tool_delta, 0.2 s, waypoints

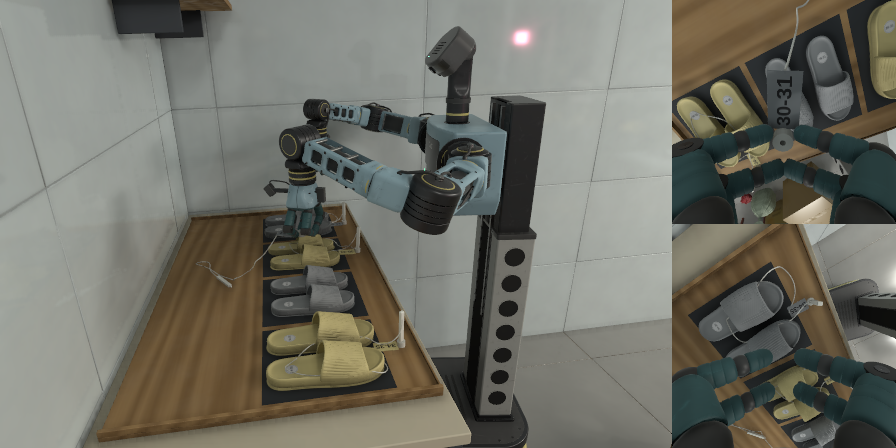R -67 399 1472, 0 100 0, 94 0 -33, 18, tips 19 -17 109, 19 17 109, -19 16 109, -19 -17 109. L -79 399 930, 1 100 1, 28 -1 96, 17, tips 19 16 109, 19 -17 109, -19 -6 107, -19 6 107. Base. Camera 599, -1 37 93, 100 3 0

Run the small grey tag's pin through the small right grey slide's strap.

R500500500500500500501t500500500i500500500m500500500r500500500 L500500500500500500485t500496497i500507496m500503498r500497497 B501497517
